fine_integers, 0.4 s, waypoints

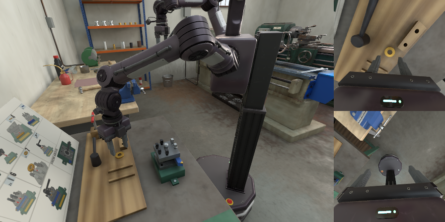R 443 -19 358, 0 0 -100, 0 -100 0, 110. L 419 562 57, 0 0 -100, -34 -94 0, 50. Base. Camera 60 961 481, 31 -83 -47, -94 -34 -3
44329,-1947,35801,31392,-3,-26,11000,41919,56178,5651,-30932,5363,12,4961,0,0,0

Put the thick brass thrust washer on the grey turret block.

44358,-1938,35795,31385,-3,-41,11000,41928,56215,2222,-30931,5369,15,4961,1,1,1
